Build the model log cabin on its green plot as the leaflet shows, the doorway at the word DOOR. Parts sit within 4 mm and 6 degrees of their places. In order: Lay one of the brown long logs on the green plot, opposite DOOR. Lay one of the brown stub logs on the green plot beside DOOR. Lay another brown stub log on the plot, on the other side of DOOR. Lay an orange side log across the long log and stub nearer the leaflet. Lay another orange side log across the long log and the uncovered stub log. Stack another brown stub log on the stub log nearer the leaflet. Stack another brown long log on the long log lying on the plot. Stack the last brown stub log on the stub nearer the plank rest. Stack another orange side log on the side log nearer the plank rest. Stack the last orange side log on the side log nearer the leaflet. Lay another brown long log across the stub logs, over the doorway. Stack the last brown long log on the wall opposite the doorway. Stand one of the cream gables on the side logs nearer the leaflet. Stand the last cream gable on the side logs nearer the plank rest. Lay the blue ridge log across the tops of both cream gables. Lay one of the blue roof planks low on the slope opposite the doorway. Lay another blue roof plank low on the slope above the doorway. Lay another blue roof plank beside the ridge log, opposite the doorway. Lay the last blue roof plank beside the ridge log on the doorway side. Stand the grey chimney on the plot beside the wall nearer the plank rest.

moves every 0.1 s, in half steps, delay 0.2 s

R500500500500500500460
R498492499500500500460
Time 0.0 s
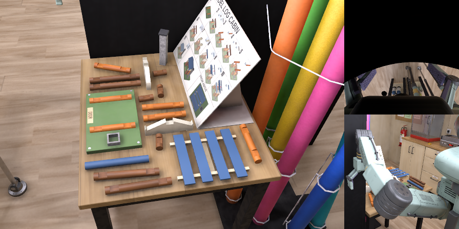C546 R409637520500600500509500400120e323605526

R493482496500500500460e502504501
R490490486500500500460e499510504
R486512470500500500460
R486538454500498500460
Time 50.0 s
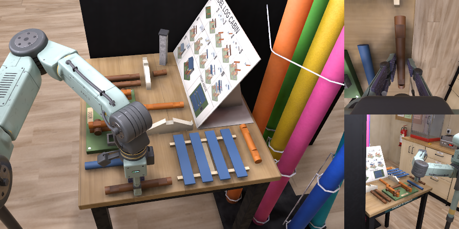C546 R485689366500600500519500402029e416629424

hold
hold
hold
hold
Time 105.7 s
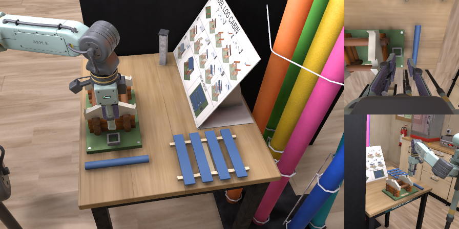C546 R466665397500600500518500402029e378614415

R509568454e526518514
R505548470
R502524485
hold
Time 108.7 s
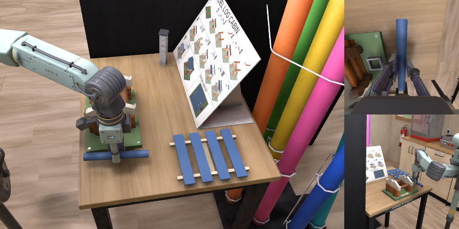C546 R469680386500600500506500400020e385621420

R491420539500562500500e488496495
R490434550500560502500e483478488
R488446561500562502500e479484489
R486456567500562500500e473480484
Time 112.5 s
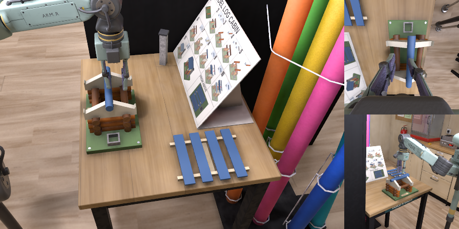C546 R469653425499600500402499481036e380612415

R580546439e573506519
R576548442e574506515
R578548441e579508511
R579548443501500498500e582510508
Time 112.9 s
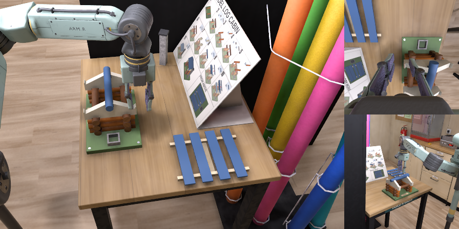C546 R486661412499600500402499481037e395611419

R577548444e584514506
R575548444e585514501
R573548445e584518498
R569548448e581520494
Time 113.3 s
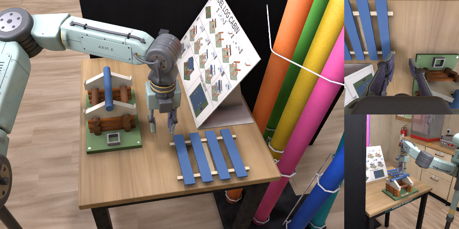C546 R502672400499600500402499481037e412613421

R552540462e560518493
R533530475e540514494
R516516488
R505506497
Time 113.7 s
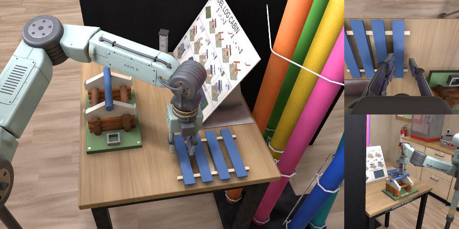C546 R515681390499600500402499481037e429616420

hold
hold
R500510500
R502520500
R500528500
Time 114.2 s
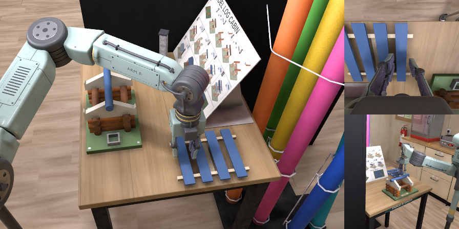C546 R516682389500600500402500481037e431617420

R500526500
R500518500
hold
R500500500
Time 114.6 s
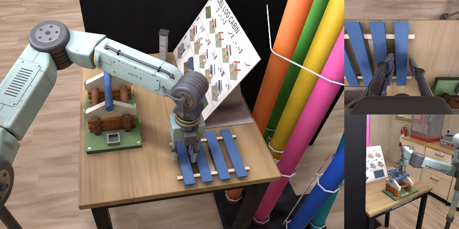C546 R516687389500600500402500481037e432620420

hold
R500500500500500500463
hold
hold
hold
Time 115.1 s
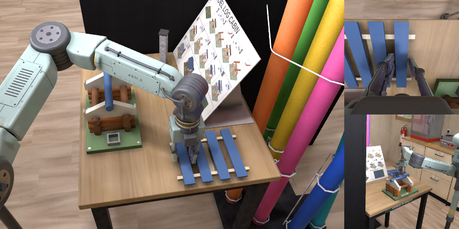C546 R516688389500600500402500481036e432621420

hold
hold
hold
hold
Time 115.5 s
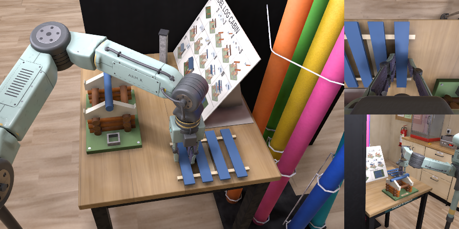C546 R516688389500600500402500481029e432621420

R500496500
R500480500
R499456502499502504500e504474493
R495430505499510521500e532460480
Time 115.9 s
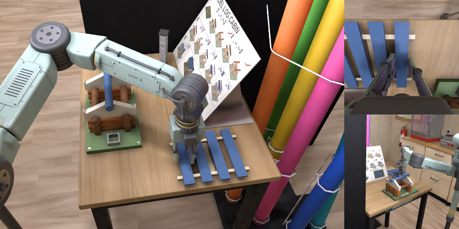C546 R516688389500600500402500481029e432621420

R493410506500516539500e564456466
R490400509499522552500e583454452
R488398511497524554500e586462448
R488418511496518542500e565472457
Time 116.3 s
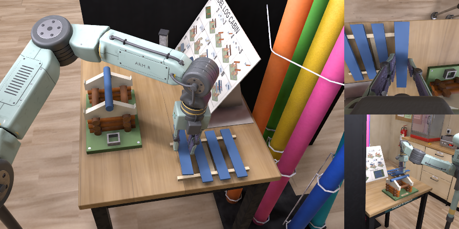C546 R515675390486599500402486487029e437614417

R492442508497512530500e540462461
R495468505e518464473
Re505482488
hold
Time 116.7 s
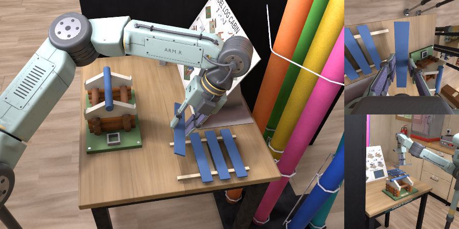C546 R513657392457590501410457501029e451606407

hold
hold
hold
B497502505
B490509518
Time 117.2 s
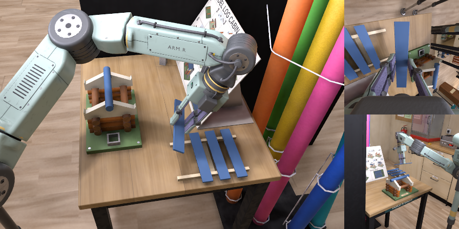C546 R513656393455590501410455501029e451604406

B481517535
B473524550
B470526555
B471525553
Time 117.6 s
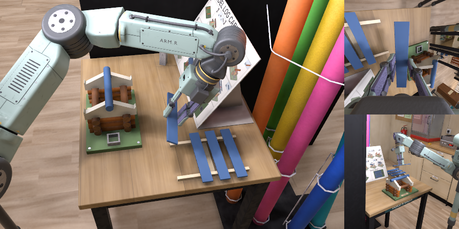C546 R506656403455589500411455497029e443604414

B478519541
B487512525
hold
hold
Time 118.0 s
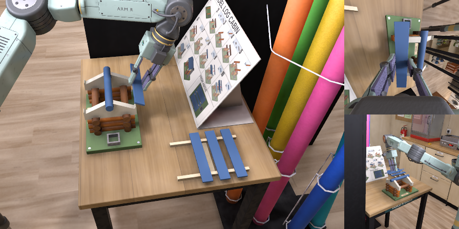C546 R480656435457590492412456483029e416604435

R501502498500500502500
R498500500
hold
hold
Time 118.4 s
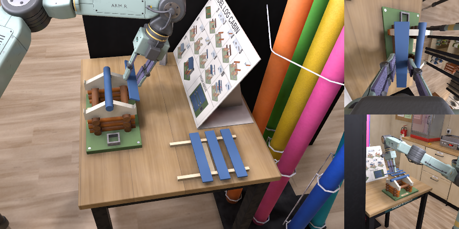C546 R478656437456589492412455482029e414604437

hold
R503500495500500498500
R504500491501502496500
R498508492
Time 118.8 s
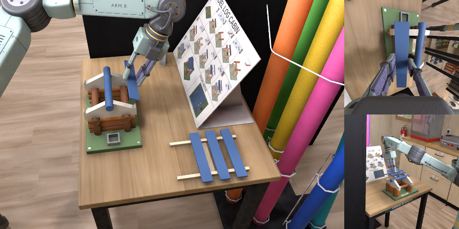C546 R477656437456589491412455482029e414604437

R493516496
R492520500
R492518500
R491518498
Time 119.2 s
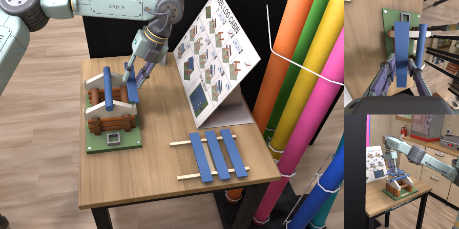C546 R477658435458590492411457483029e413604438

R491516498
R491516498
R494516500e492500502
R494514500
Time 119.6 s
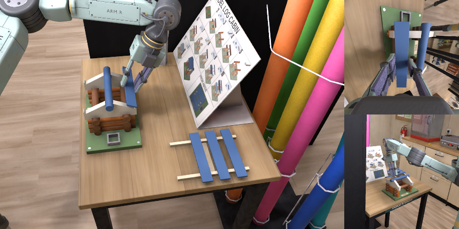C546 R475661435458590492411457483029e411606439

R496512499
R498508499
R500504500
R502502501
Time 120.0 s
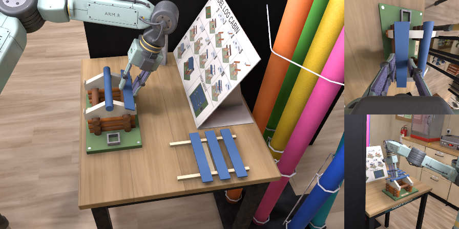C546 R474664435458590492411457483029e410606439

R502500501500500500510
R502500500500500500507
hold
hold
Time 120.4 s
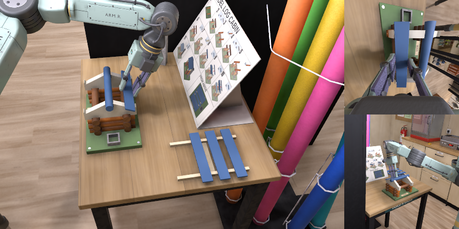C546 R474665435458590492411457483030e410607440

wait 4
R500502500
hold
hold
hold
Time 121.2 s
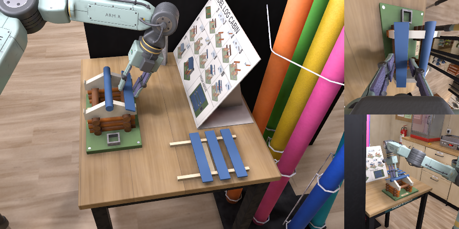C546 R474665435458590492411457483036e410607440

R508486500
R522474497500500498500
R543476483500500494500
R563490470502500491500e545496483
R578506456503500489500e555500480
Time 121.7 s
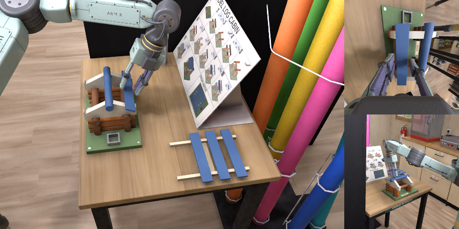C546 R476663435458590492411457483036e412606439

R586516448502500485500e557508480
R587522445504500483500e553512481
R587526445503500481500e551514481
R585528444503500481500e547514480
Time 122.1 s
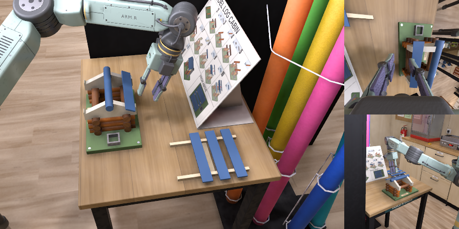C546 R492663426465594493408465482036e423607435

R583532444503500479500e547516480
R581532445503500479500e544516479
R583532444503500479500e548518476
R581532445503500481500e549522473
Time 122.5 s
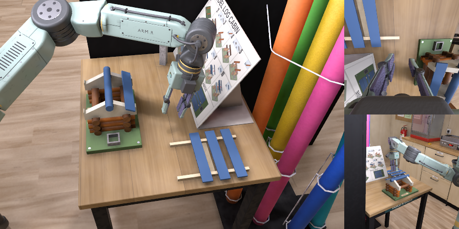C546 R510669415478598496404478481036e434610430

R581534447504500483500e549518467
R580534447504500483500
R574532451502500485500
R557530463501500489500
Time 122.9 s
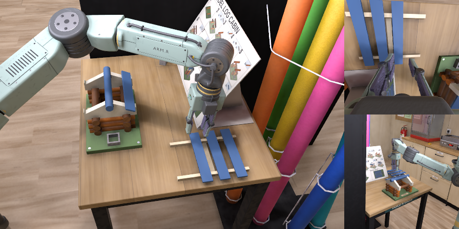C546 R528675403491600498402491481036e445614424

R537524476502500491500
R518514489
hold
hold
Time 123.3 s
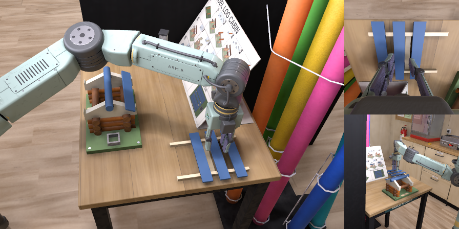C546 R540682394499600500402499481036e453619418

hold
R500510500
R500520500500498500500
R500528500
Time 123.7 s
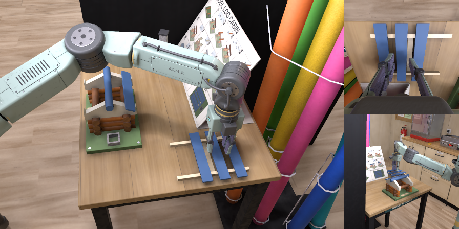C546 R541682394500600500402500481036e454619418

R500528500e502510501
R500518500e502502500
R500506500
hold
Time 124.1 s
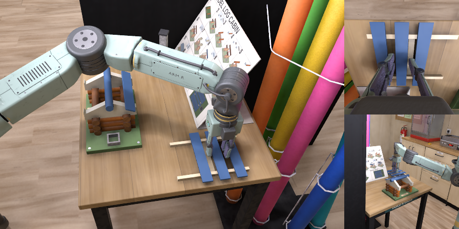C546 R541687394500600500402500480036e454622418

hold
R500500500500500500464
hold
hold
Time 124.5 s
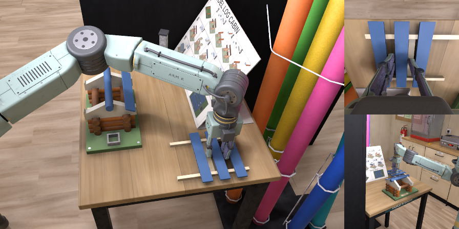C546 R541688394500600500402500480036e454621418

hold
hold
hold
hold
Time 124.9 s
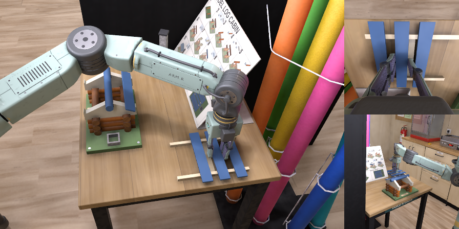C546 R541688394500600500402500480029e454621418

hold
R500496500
R500480500
R498460500500500498500
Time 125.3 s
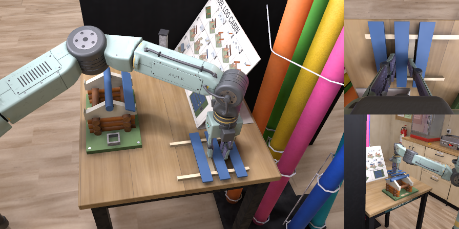C546 R541688394500600500402500480029e454621418

R489434505501500496500
R475416508500500494500e467450515
R458414513500500494500e450456529
R439420519502500491500e435470545
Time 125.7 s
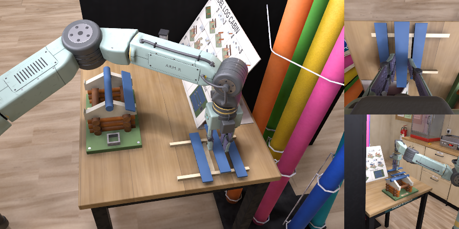C546 R539678395503600501402503480029e452618419

R422434526502500491500e418486560
R411450531502500491500e411500564
R407464532502500491500e403502559
R403474533501500489500e391494552
